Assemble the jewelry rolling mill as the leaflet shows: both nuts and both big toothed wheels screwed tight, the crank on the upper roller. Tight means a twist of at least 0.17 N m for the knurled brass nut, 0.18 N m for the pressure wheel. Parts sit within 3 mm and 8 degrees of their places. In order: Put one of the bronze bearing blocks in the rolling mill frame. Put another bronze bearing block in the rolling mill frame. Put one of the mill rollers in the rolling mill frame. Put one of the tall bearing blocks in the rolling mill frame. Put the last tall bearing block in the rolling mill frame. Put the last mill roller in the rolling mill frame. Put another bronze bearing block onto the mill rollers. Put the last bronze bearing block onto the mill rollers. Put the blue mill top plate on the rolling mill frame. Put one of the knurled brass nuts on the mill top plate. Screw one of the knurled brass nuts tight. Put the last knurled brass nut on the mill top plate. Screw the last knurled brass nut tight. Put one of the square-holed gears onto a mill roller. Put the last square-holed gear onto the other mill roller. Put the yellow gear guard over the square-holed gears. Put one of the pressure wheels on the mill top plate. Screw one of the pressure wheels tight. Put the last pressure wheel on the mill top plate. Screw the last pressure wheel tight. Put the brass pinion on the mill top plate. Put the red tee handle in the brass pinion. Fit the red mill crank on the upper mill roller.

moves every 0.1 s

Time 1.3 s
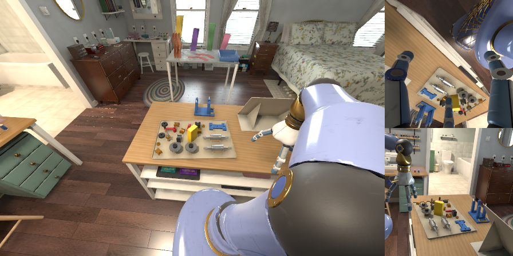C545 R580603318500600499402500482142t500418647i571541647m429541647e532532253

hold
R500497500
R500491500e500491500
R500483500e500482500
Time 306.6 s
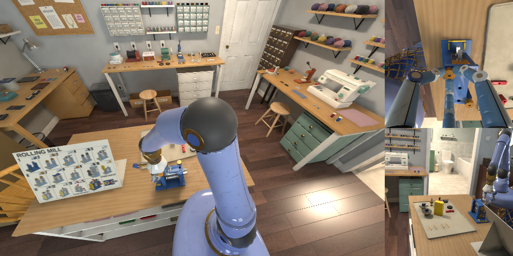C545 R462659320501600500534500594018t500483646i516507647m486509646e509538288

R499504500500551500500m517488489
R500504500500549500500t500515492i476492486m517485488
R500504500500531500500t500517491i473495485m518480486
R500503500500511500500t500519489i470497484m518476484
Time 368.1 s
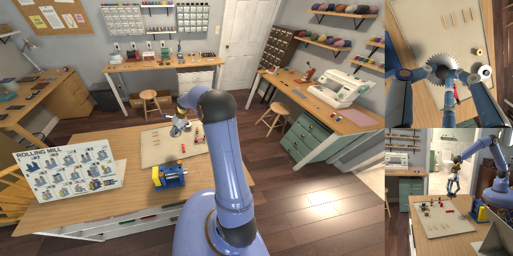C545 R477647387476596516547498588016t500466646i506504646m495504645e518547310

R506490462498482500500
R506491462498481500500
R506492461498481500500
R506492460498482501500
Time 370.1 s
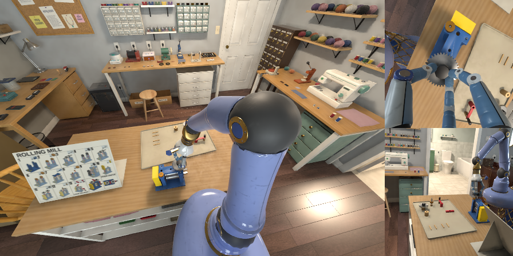C545 R485648335470595493484503599016t500465646i506504646m495504645e529534284

hold
hold
R501499500
hold
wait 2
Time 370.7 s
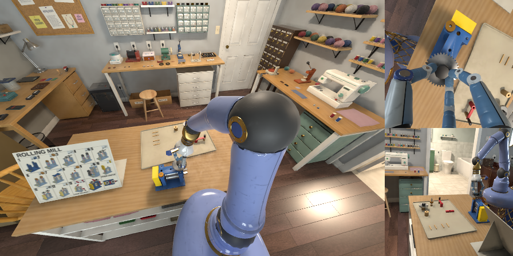C545 R485648335470595493484503599016t500465646i506504646m495504645e529534285

R500502500
R500505501
R500506501
R501505500
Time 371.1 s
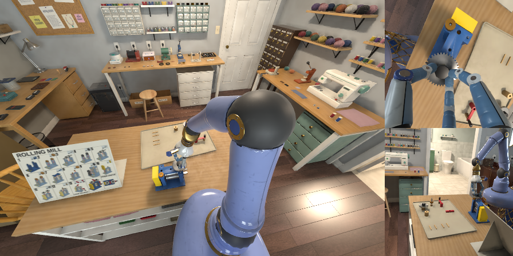C545 R485651335470595493484503599016t500465646i506503646m495504645e529534286

R501503500
hold
hold
Rt500490500i506504500m493503502
Rt500485500
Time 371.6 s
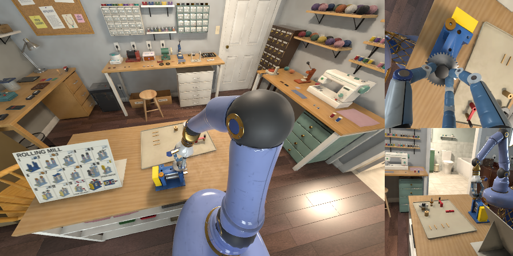C545 R485651335470595493484503599017t500464646i507503646m496504645e529534287

Rt500484499i506504500
R500501499t500492499m492503502
Rt500504500i501500500m488504504
Rt500509501i499499500m486504505
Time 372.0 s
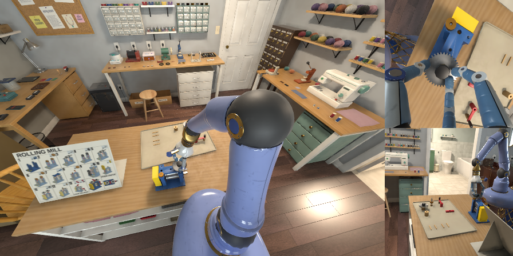C545 R485651335470595493484503599031t500453646i512507646m493506644e528534287

Rm483504506
Rt500504500m483503505
Rt500502500m483502505
Rm483503505
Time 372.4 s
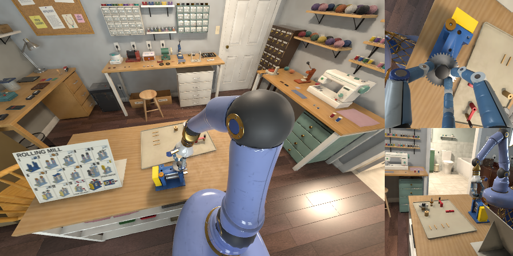C545 R485651335470595493484502599027t500459646i511506646m489505644e529534287

Rm485503505
Rm488505505
Rm490506505
Rm497504502
R500501501m499505502
R500499502m500505502
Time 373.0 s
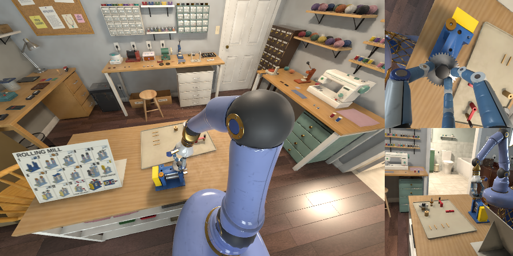C545 R485651335470595493484503599027t500460646i511506646m489505644e528534287

R499497502m501505501
R499495501500499500500m502504501
R500489500501495500500m500500501
R500484500503489500500t500499500i500500501m498498501
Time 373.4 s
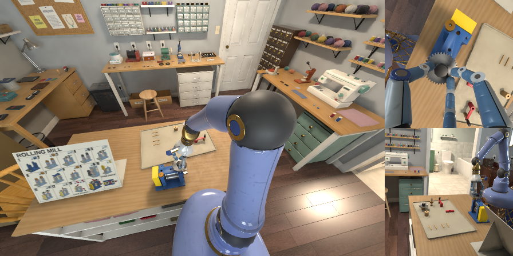C545 R485649335471595492482503598028t500460646i511506646m490510646e529534285

R500488499507479499500
R500495498509471499500i500501501m499498500
R499498498510467499500
R500498499510466499500
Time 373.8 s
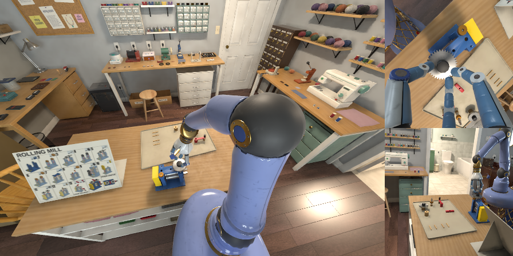C545 R485645335474596493445491583029t500459646i511507647m489507647e529533282

R500499498509465499500
R499499498509466498500
R499499498509466498500
R500499498508466498500
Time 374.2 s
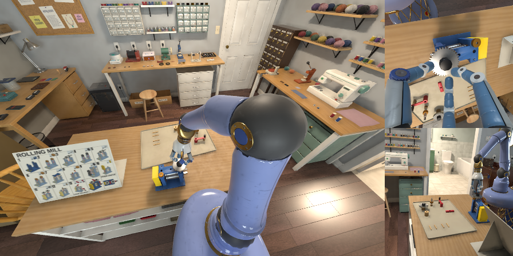C545 R485644334480598495411484542029t500459646i511507647m488507647e529533281

R500500498507466498500
R500500499507465498500
R500499499507465498500
R500499498506466498500
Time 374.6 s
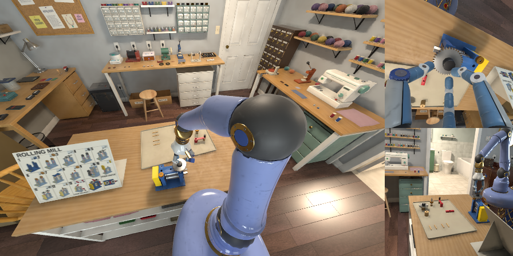C545 R485644334485599496402484490029t500459646i511507647m488507647e529533281

R500500498505466498500
R500500498505465498500
R500500498505465498500
R500500498505465497500
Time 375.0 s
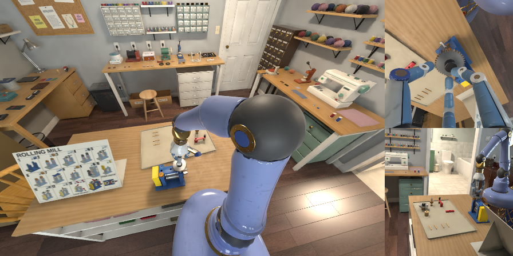C545 R485644333490599497420490440029t500459646i511507647m488507647e528533281

R499500499504465497500
R499499499503465498500
R500499498503465498500
R500500498503465497500
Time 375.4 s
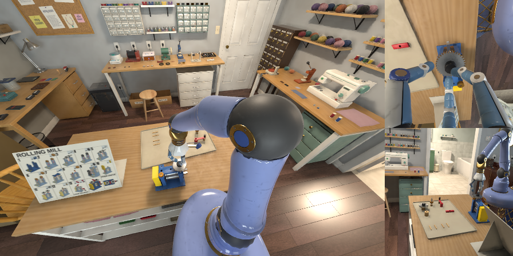C545 R485644332495600498462496408029t500459646i511507647m488507647e528533281

R500501498503465497500
R500501498502466497500
R500501498501471497500
R500502498501479498500
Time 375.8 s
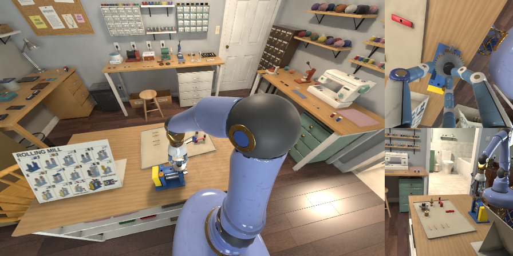C545 R485645332500600499510499400029t500459646i511507647m488507647e527533282

R500502499500488499500
hold
hold
hold
hold
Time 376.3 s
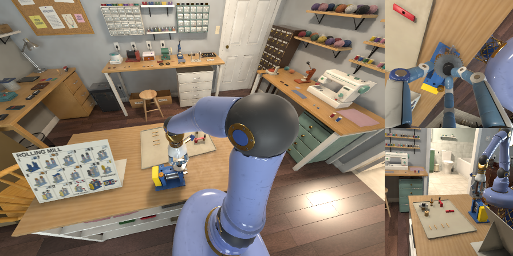C545 R485645331501600499520499402029t500459646i511507647m488507647e527533283

Rt500505501i503501500m497501500
hold
Rt500506501
Rt500507500i503502500m497502500
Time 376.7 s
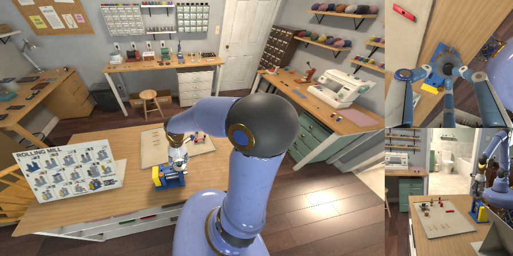C545 R485645331501600499520499402029t500465647i514508647m486508647e527533283

Rt500507500i503502500
Rt500506499m497502499
Ri503502499m497502499
Ri503502500
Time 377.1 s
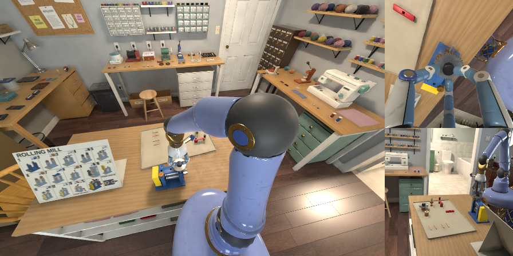C545 R485645331501600499520499402029t500471647i517510646m483510646e527533283

Ri503502499m496502500
Ri504502500m495503501
Ri504502500m495503501
Ri505502501m495503501
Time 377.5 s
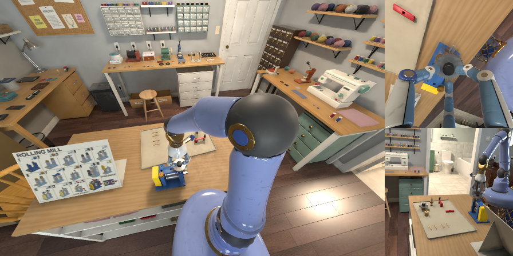C545 R485645331501600499520499402035t500472646i520512646m479512646e527533283

R500500500i504502500
R500504500i503502500
R500509500501499500500
R500511500
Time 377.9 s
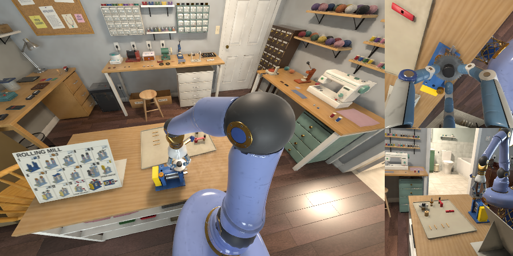C545 R485648331501600500521500402041t500472646i524514646m476514647e527534284

R500510500501499501500
hold
hold
R500500500
hold
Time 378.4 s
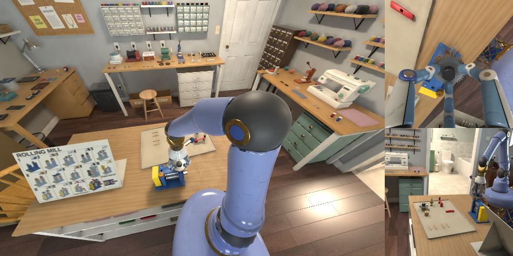C545 R485650331500600500522500402041t500472646i525514646m476514647e527534286

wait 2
Rt500504500i496498500m504497500
hold
Rt500504500m505497500
Rt500504500i496498500m505498500
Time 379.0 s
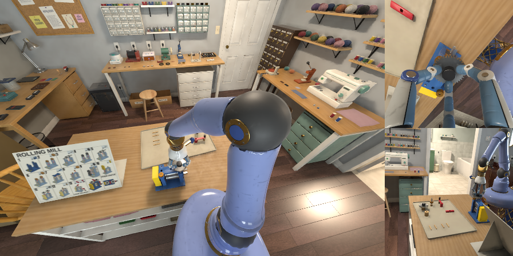C545 R485650331500600500522500402033t500475646i521513646m479512647e527534286

Rt500504500i496498500m505498500
Rt500504500i496498500m505497500
Rt500504500i496497500m500500499
Rt500501499i498499499m503498498
Rt500504498i494496497m508495496
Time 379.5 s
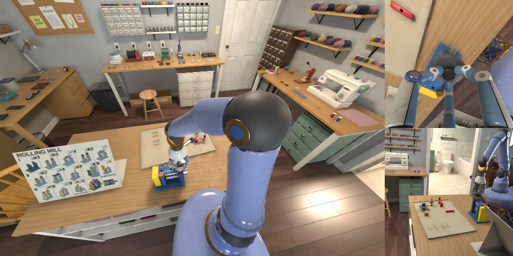C545 R485650331500600500522500402026t500479647i518511647m481511647e527534285

Rt500506497i492495495m511494495
Ri492495496m510494496
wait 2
R500499500500523500500
R500499501500547500500m509495496
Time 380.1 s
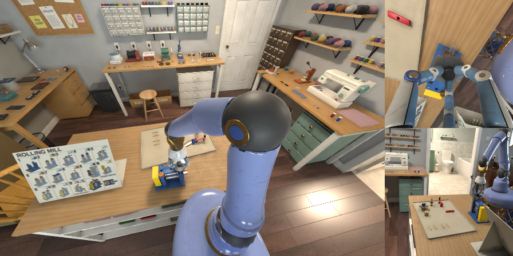C545 R485650331500600500499500400025t500479646i518510646m483510646e527534285

R500500501500556500500
R501500501500557500500t500507497i490496495m510493495
R501499500499557500500t500508497i488495495m511492495
R501500500499557500500i487495494m512491494
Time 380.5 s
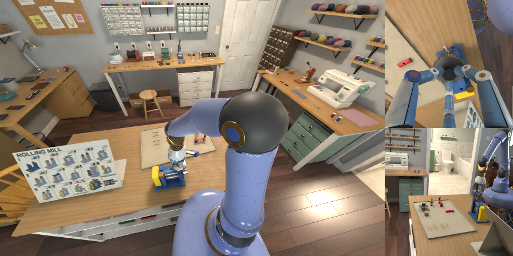C545 R485650331501600500423500436024t500480646i518510646m483510646e525534285

R501500500500557500500t500508497
R500499500500556500500
R500499500500557500500
R501500500500557500500
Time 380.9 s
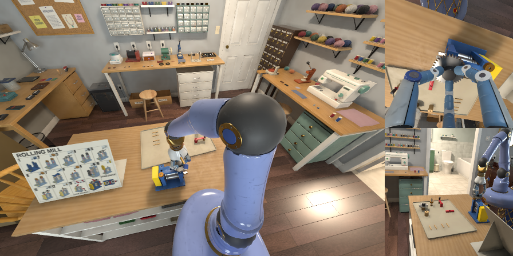C545 R485650331501600500400501504024t500480646i518510646m483510646e524534284

R501500500500557500500
R501499500500557500500
R500499500500557501500
R500500500500557501500
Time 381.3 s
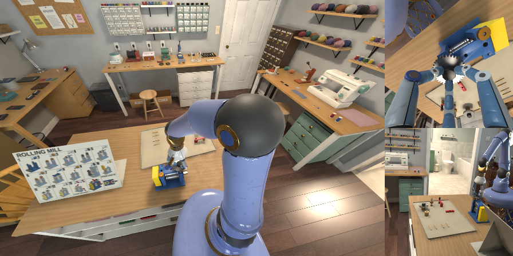C545 R485650331500600500446500584024t500480646i518510646m483510646e523534283

R500500500500557500500
R500500500500557500500
R500500500500557500500
R500499500500557500500
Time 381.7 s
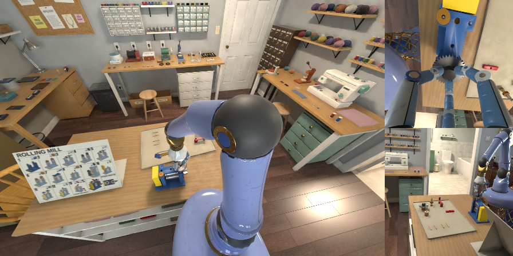C545 R485650331501600500528500596024t500480646i518510646m483510646e522534283

R500500500500557500500
R500500500500557501500
R500499500501557501500
R500500500500557500500
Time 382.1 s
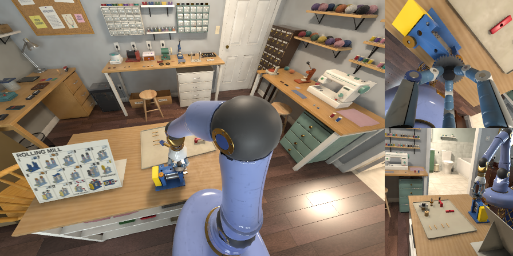C545 R485650331500600500586500552024t500480646i518510646m483510646e521534282

R500500500500557500500
R500500500500557500500
R500500500500557500500
R500500501500553500500t500509496i487496494m511492494
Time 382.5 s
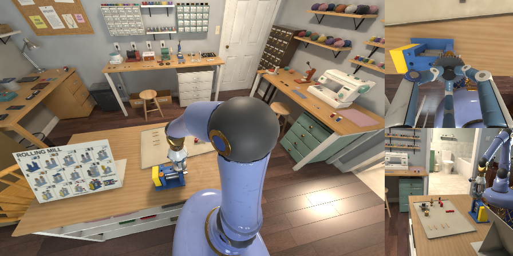C545 R485650331500600500592500460024t500480646i518510646m483510646e520534281

R500499501500534500500
hold
R500500500t500507497i490497496m510493495
Rt500506498i491497497m509493496
Rt500505498i493497497m507495497
Rt500502499i497499499m502498499
Rt500499500i500500499m500501500
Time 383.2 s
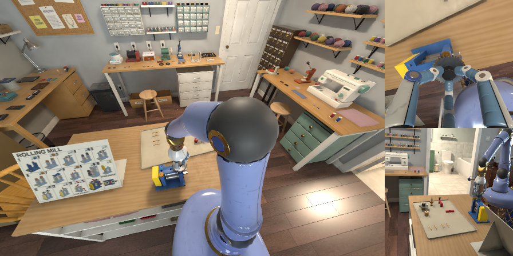C545 R485650331500600500582500443026t500479646i518511646m482510647e520534281

Rt500499500i501501500m499501500
Rt500498500i502501500m499501500
Rt500498500i502501500m498501500
Rt500496500i503502500m496502500
Rt500497500i502501500m497501500
Ri502501500m497502500
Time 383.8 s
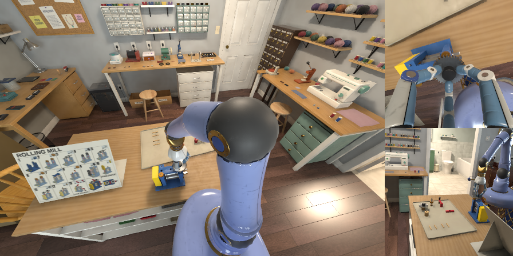C545 R485650331500600500582500443034t500475646i521513646m478512647e520534281

Rt500499500
R500499500500497500500t500499500i502500500
R500499500500477500500
R501499500500456500500t500499500
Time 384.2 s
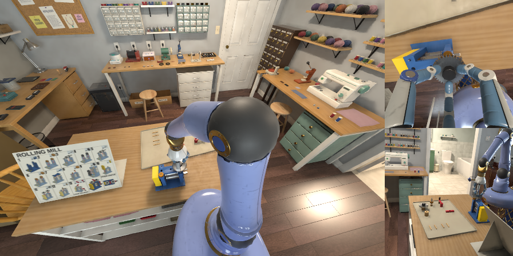C545 R485650331500600500589500455037t500474646i523513646m477514647e520534281

R501500501500446500500
R500500500500443500500
R500500500500444500500
R501500500501444500500
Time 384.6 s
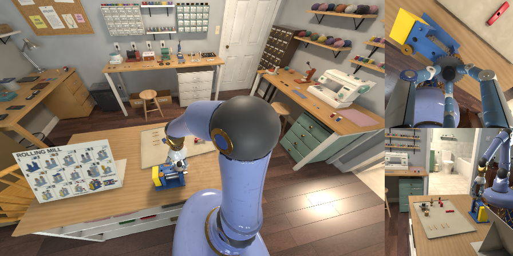C545 R485650331501600500594500535038t500473646i523513646m477514647e521534282

R500500500500444500500
R500499500500444500500
R500499501500444500500
R500500500500444500500
